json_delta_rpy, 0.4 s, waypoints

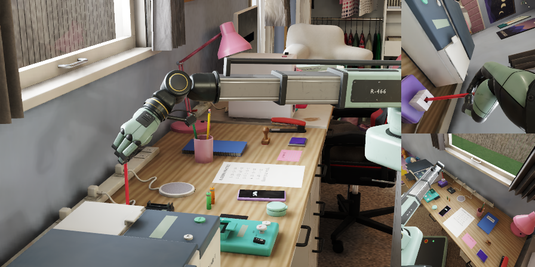R 871 -160 963, 47 -31 -83, 70 71 12, 0, tips 17 36 105, 19 53 107, 7 43 70, -9 33 67. Camera 1379 1133 1423, -47 -84 -27, -87 49 -2

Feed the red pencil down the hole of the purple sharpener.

{"arm": {"position": {"x": 0.6, "y": -0.5, "z": 0.6}, "rotation": {"roll": 0.0, "pitch": 0.1, "yaw": 0.0}, "thumb": {"thumb_x": 0.0, "thumb_y": -1.0, "thumb_z": 0.0}, "index": {"index_x": 0.0, "index_y": 1.0, "index_z": 0.0}, "middle": {"middle_x": -0.1, "middle_y": -0.1, "middle_z": 0.1}, "ring": {"ring_x": 0.0, "ring_y": 0.0, "ring_z": 0.1}}}
